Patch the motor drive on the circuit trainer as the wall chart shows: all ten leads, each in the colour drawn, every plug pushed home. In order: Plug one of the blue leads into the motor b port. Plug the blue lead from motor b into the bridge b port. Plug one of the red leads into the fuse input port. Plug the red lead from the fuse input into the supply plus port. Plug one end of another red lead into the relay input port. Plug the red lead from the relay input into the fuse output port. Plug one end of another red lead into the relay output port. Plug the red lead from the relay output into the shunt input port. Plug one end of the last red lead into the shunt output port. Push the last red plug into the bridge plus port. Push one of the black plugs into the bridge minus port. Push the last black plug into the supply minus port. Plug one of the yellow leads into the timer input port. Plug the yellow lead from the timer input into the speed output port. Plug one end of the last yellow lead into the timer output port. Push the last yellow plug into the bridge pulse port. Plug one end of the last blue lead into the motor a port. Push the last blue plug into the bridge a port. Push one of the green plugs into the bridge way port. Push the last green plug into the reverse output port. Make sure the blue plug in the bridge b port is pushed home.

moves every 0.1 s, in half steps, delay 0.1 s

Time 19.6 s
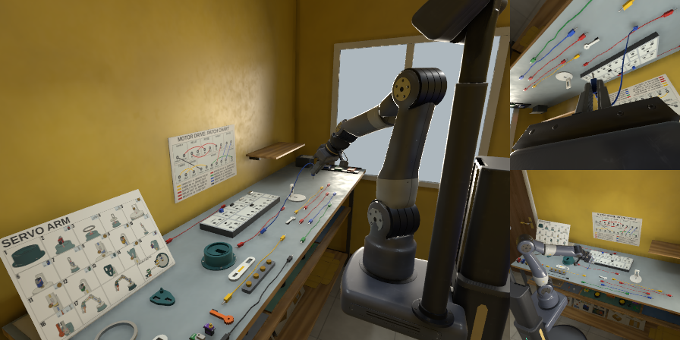C516 R561590540460579547423500436011e599505440

R472534605500500500500
R441536605
R428534599
R425536597
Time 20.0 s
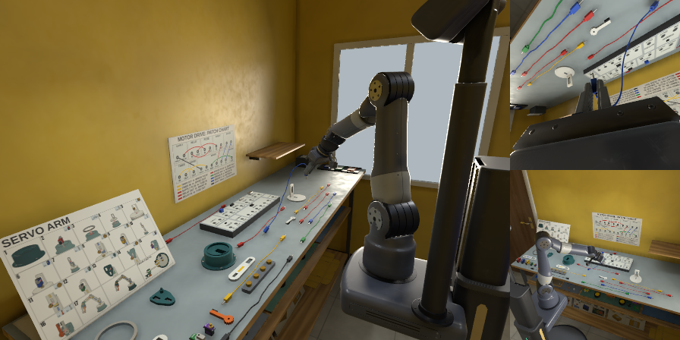C516 R551597563461580546423499436011e592508466

R426538595
R426542595
R426544595
R428546592
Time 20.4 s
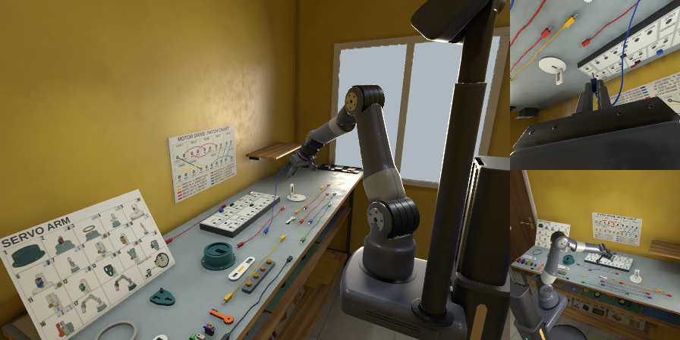C516 R536606584461580546424500436011e582518489

R429548590
R429550590
R431554591
R430556588
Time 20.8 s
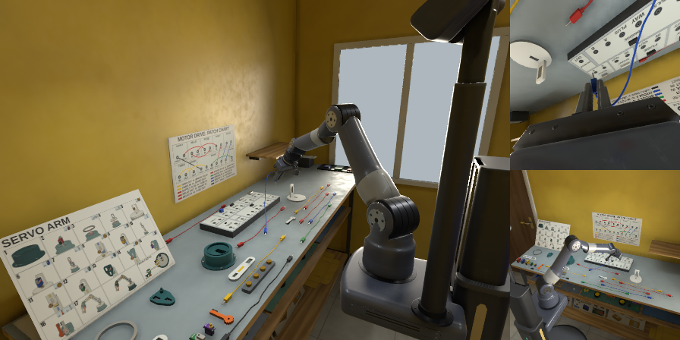C516 R521617605461580546424499436011e572535507

R432558585
R438560577
R444560566
R457552549
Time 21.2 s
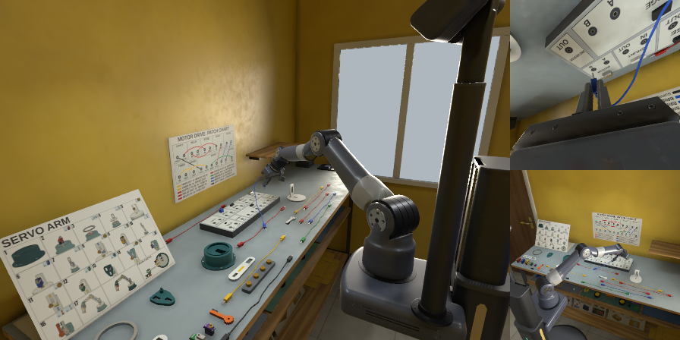C516 R507631623461580546424499436011e563561521

R471542531
R483526515
hold
hold
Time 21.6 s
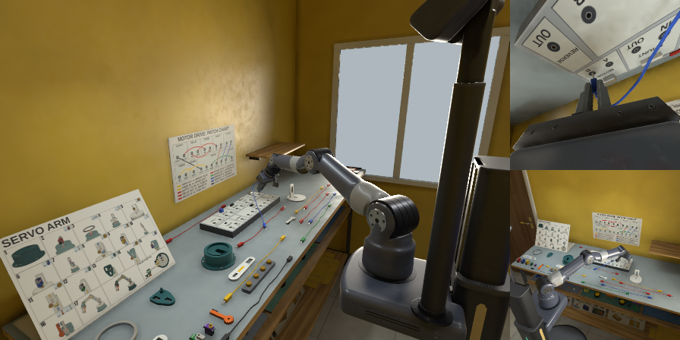C516 R503637628460579547423499436011e560573525

hold
R501500498
hold
hold
